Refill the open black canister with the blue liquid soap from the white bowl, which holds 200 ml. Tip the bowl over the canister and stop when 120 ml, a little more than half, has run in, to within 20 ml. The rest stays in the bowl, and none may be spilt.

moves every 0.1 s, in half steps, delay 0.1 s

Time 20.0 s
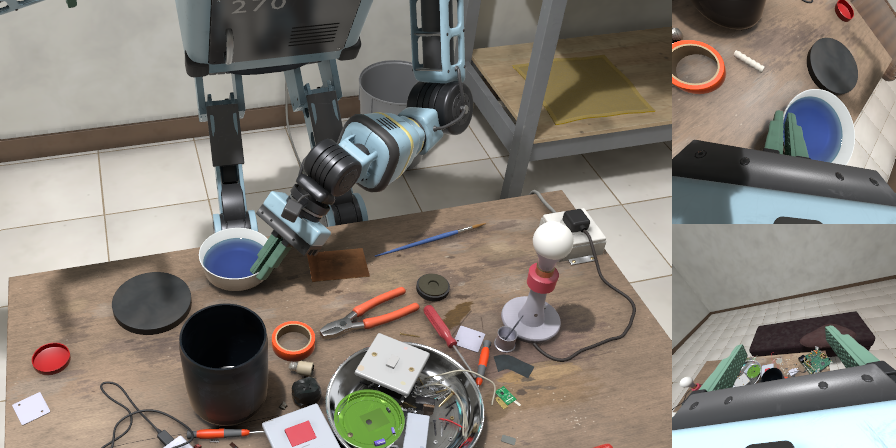C542 R414615461539527412408502460110e347657534 L477748488447576463427480565005e555715567

L499466496
L498454494
L497436493501498502500
L496426489501494502500
L498416484500486500500
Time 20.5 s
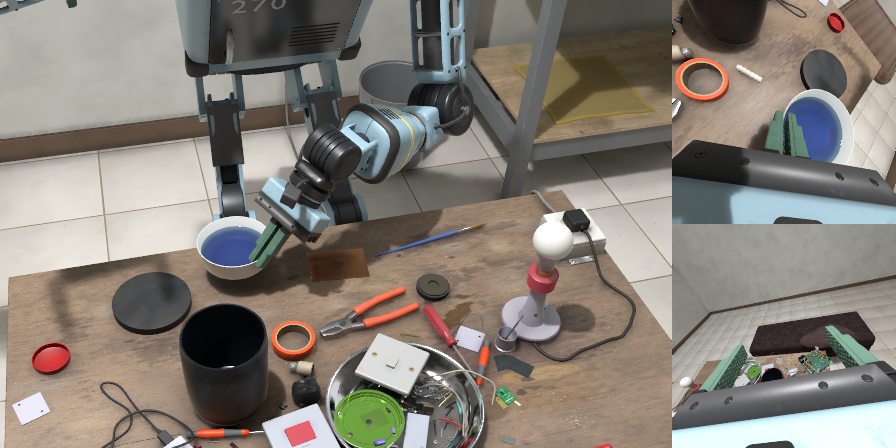C542 R414615461539527412408502460110e347657534 L477738487447576463426480564005e555714564

L502416478500480500500
L505422470501476502500e469488471
L508436462501476502500e470486469
L514448454501474502500e493476455
L520460447500474500500e516462444
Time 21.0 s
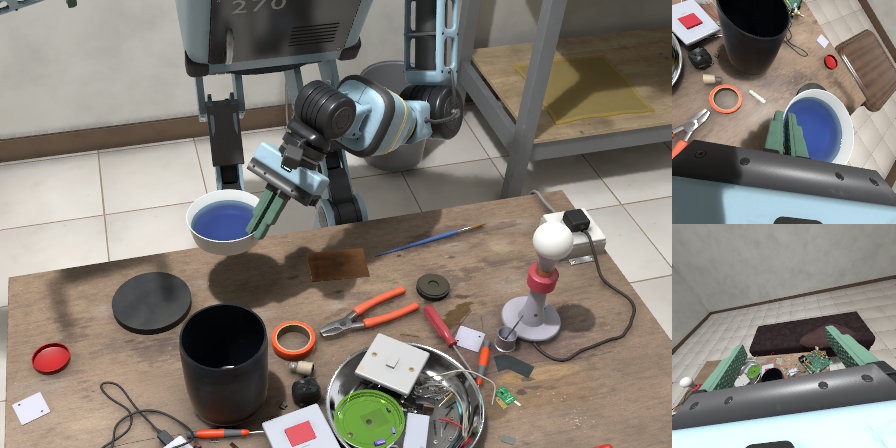C542 R414615461539527412408502460110e347657534 L477717480454576453416480550005e548710556

L529470432500476500500e535448436
L535476421501480502500e532448440
L538484422501484502500e516460455
L533490431501490502500
L526494442
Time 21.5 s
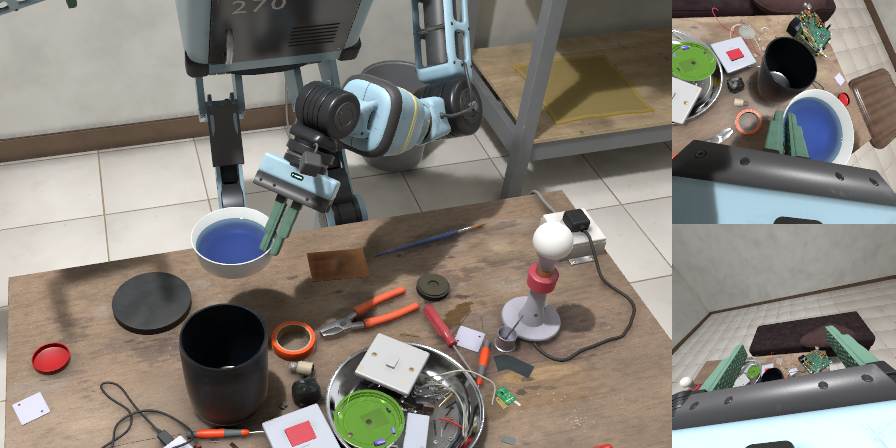C542 R414615461539527412408502460110e346657534 L485710461465576445407480531005e553699540

L523496454498498501500
L517498467
L511498480
L505500491
hold
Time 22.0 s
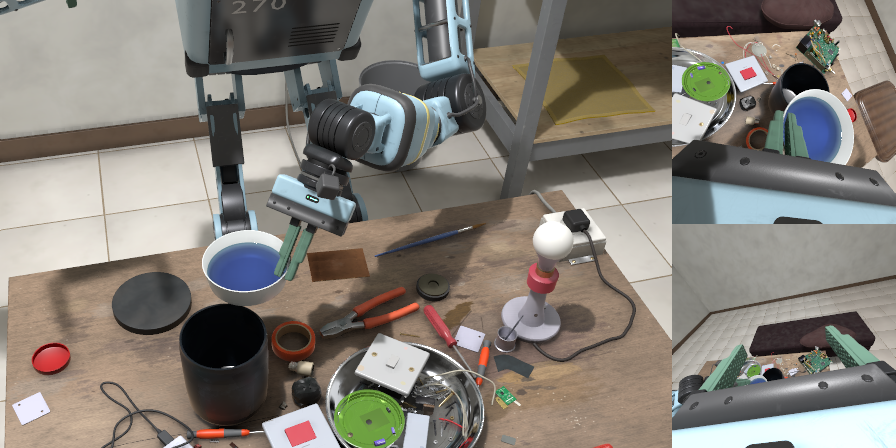C542 R414615461539527412408502460110e346657534 L490709449466576444406480529005e554694536

L500498500
hold
L500498500
L503496490500500500500
L506494478499500498500
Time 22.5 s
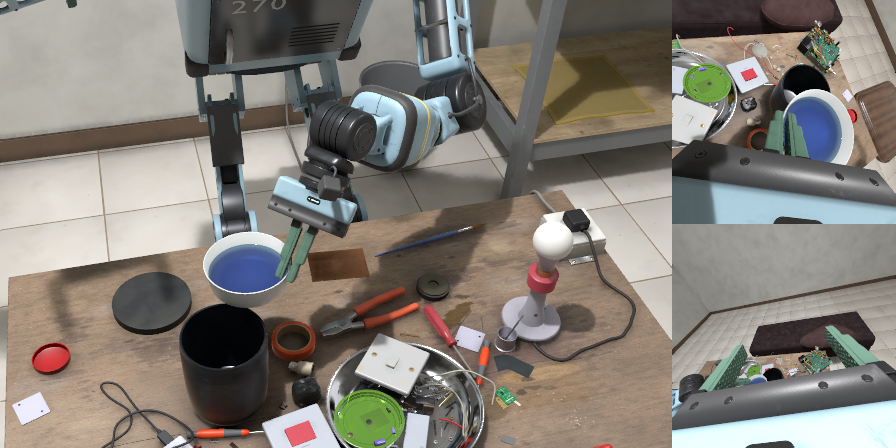C542 R414615461539527412408502460110e346657534 L491709449466576444406480529005e554694536

L511492463498500494500
L513492452497500493500
L515488440496500489500e495450461
L517486435495500487500e494440459
L517484439494500485500e487442462
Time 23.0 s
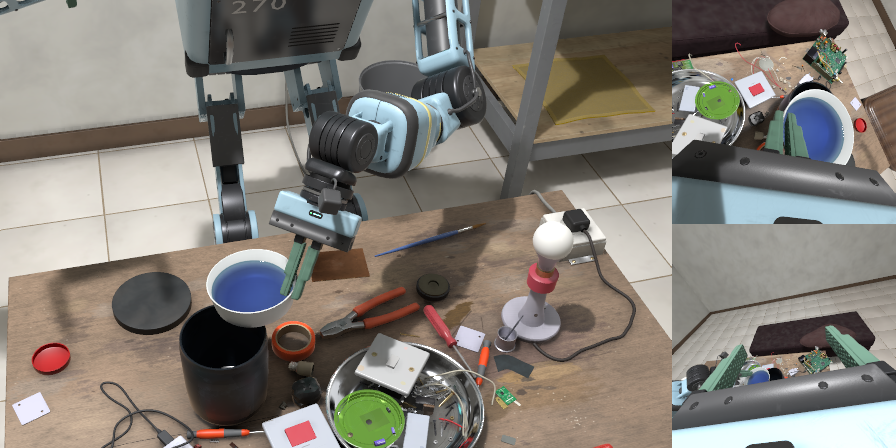C542 R414615461539527412408502460110e346657534 L494707437472577442405487530005e552686529

L513484447493500483500e488440464
L510484460493500481500e494442468
L504482473493500481500e495450476
L502484488496500484500e494466485
L499486498497500486500e496478491
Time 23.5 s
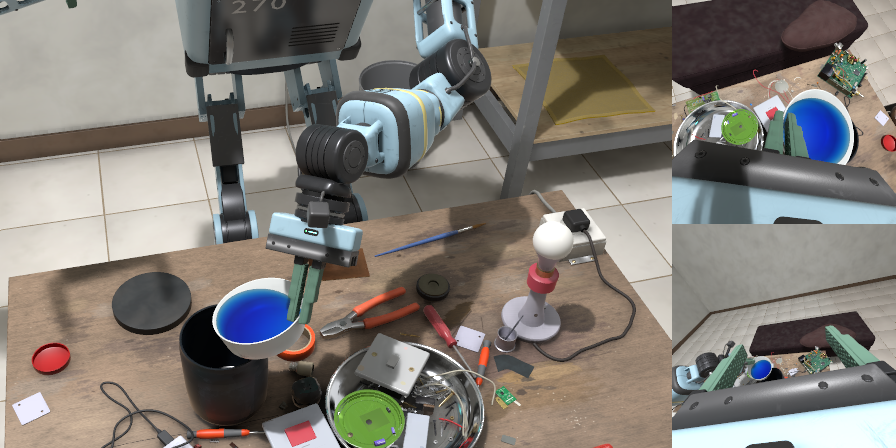C542 R414615461539527412408502460110e347657534 L497703424485577438405505530005e549670520

L496490501495500487500e499482492
L496490501496500489500e499482492
L496490501497500488500e495482493
L494490502497500488500e493482494
L494490502496500489500e495482493
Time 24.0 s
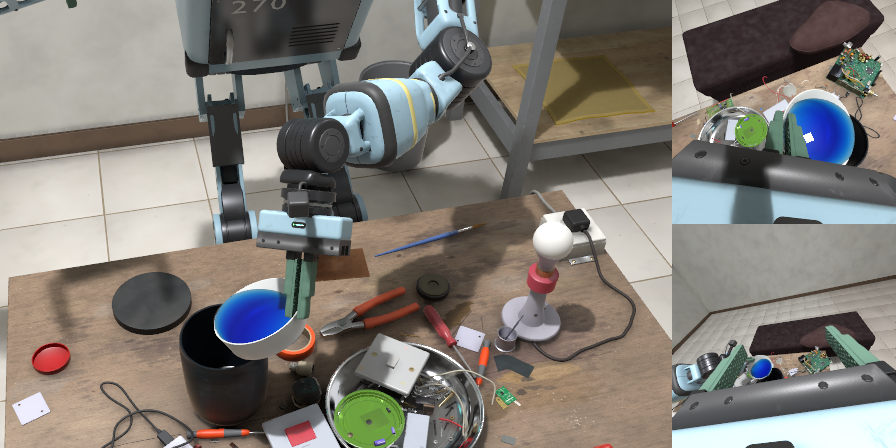C542 R414615461539527412408502460110e346657534 L496700424495576435406519529005e548665518

L494490502496500489500e493482494
L494492502497500488500e491482495
L494490502497500488500e491482495
L495492504496500491500e495482493
L494490502496500491500e494482496
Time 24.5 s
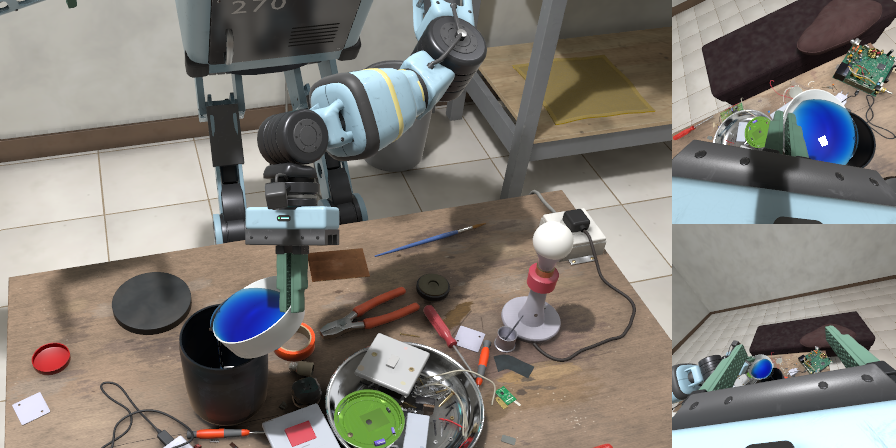C542 R414615461539527412408502460110e346657534 L495698424504573432409531528005e546660517

L494492502496500491500e489482494
L494492502498500490500e490482496
L496492501499500492500e492482497
L496494501497500493500e492484497
L494494502497500493500
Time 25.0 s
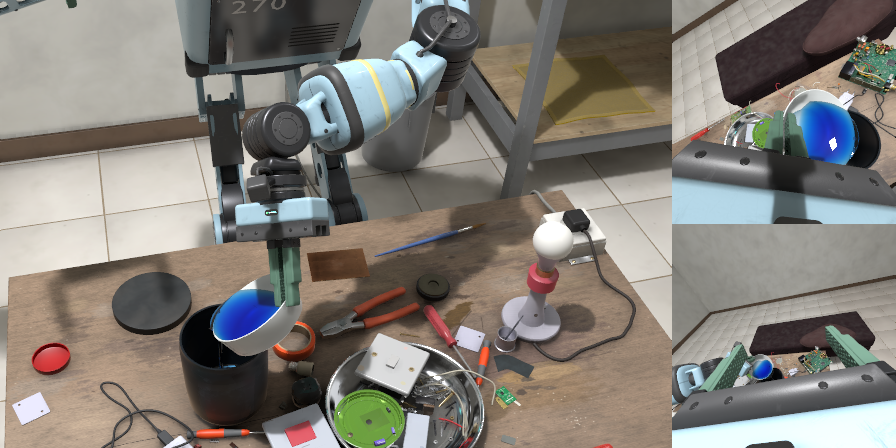C542 R414615461539527412408502460110e346657534 L493696425511571430412540527005e543655516

L494494502497500493500
L496494501497500493500
L496496501498500494500
L496496501498500494500
L496496501
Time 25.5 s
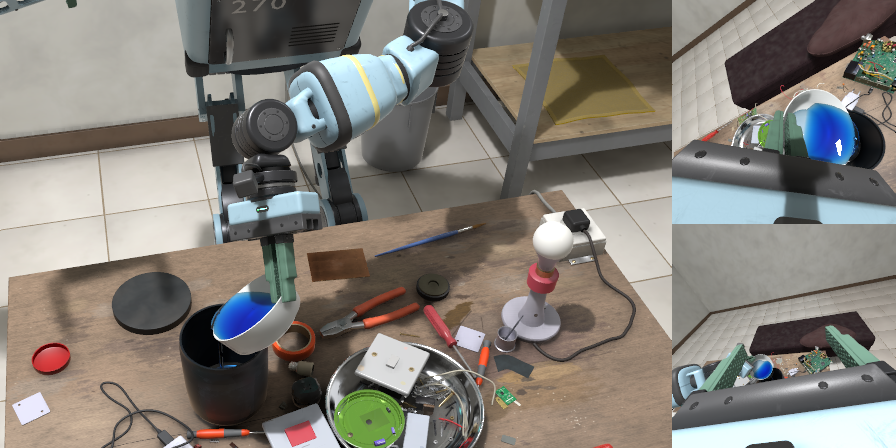C542 R414615461539527412408502460110e347657534 L492695425515568428415547526005e541653515

L498496501499500498500
hold
hold
hold
hold
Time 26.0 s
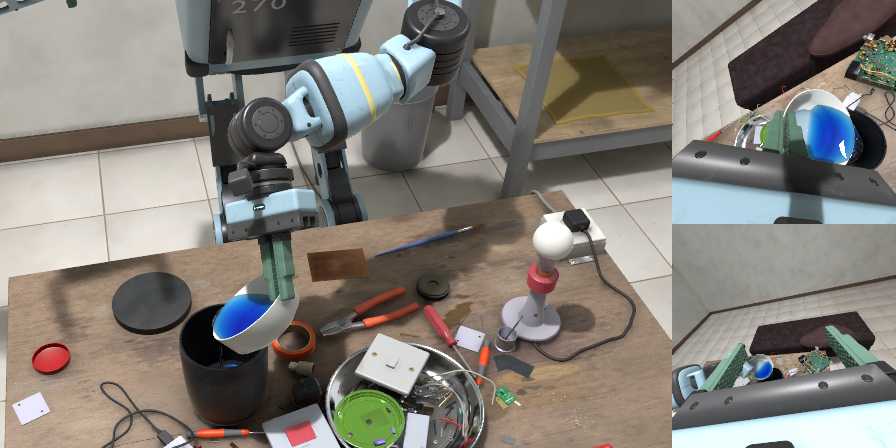C542 R414615461539527412408502460110e347657534 L492694425517567428416549526004e540653515

hold
L504504499502500506500
L507508497504500511500
L512512497506500519500
L512516497508500525500
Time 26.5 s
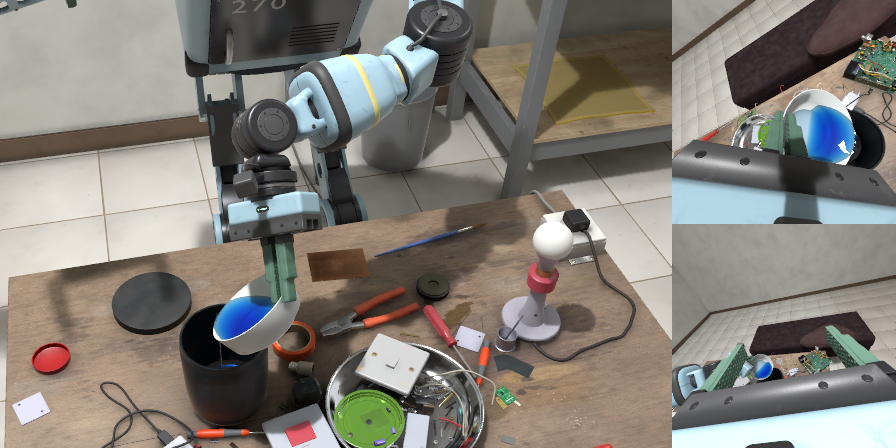C542 R414615461539527412408502460110e347657534 L492695425514569429415545526004e541653515

L514518497509500529500
L514520497507500529500
L511520496508500531500
L509520496510500530500
L509518496509500529500
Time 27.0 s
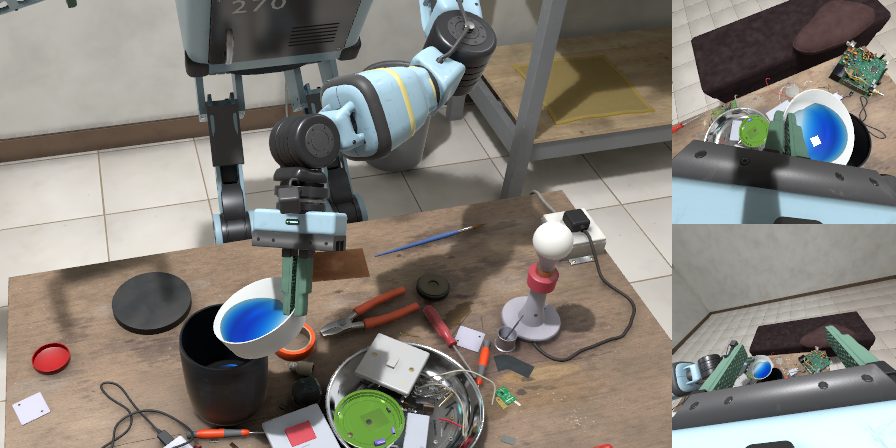C542 R414615461539527412408502460110e347657534 L496700424495576435406519529004e550658517

L506518500506500526500
L506514500504500522500
L502510499504500516500
L502504499503500507500
hold
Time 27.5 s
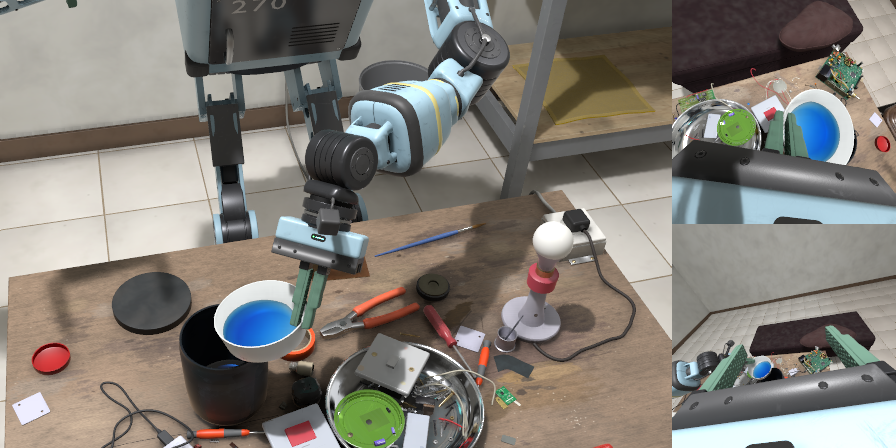C542 R414615461539527412408502460110e347657534 L497705424479577439404498529004e555663518

L500500500501500502500
hold
hold
hold
hold
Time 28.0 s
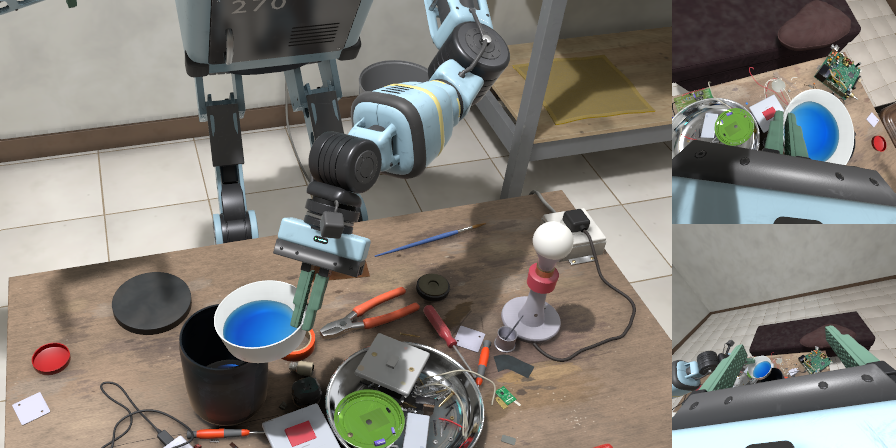C542 R414615461539527412408502460110e347657534 L497705424477577440405495529004e555663518

hold
hold
hold
hold
hold
